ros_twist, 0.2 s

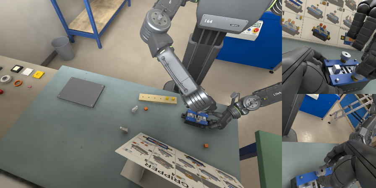R 487 -3 86, 0 0 -100, -68 74 0, 30, tips 13 18 105, 20 60 106, 5 61 105, -8 33 55, -18 33 50. L 511 34 29, -1 -85 -53, -100 0 0, 35, tips 12 -7 105, 13 -72 106, 5 -37 53, -8 -36 47, -19 -35 43. Base. Camera 855 -162 677, -52 -17 -84, -30 95 -1

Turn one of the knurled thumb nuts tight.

right_twist: {linear: {x: -0.002, y: 0.000, z: -0.048}, angular: {x: 0.00, y: 0.00, z: -0.04}}
right_gripper: {position: 0.030}
right_thumb: {thumb_x: 0.000, thumb_y: 0.000, thumb_z: 0.000}
right_index: {index_x: 0.000, index_y: 0.000, index_z: 0.000}
right_middle: {middle_x: 0.000, middle_y: 0.000, middle_z: 0.000}
right_ring: {ring_x: 0.000, ring_y: 0.000, ring_z: 0.000}
right_little: {little_x: 0.000, little_y: 0.000, little_z: 0.000}
left_twist: {linear: {x: 0.000, y: 0.000, z: 0.000}, angular: {x: 0.00, y: 0.00, z: 0.00}}
left_gripper: {position: 0.020}
left_thumb: {thumb_x: 0.000, thumb_y: 0.000, thumb_z: 0.000}
left_index: {index_x: 0.000, index_y: 0.000, index_z: 0.000}
left_middle: {middle_x: 0.000, middle_y: 0.000, middle_z: 0.000}
left_ring: {ring_x: 0.000, ring_y: 0.000, ring_z: 0.000}
left_little: {little_x: 0.000, little_y: 0.000, little_z: 0.000}
cmd_vel: {linear: {x: 0.000, y: 0.000}, angular: {z: 0.00}}
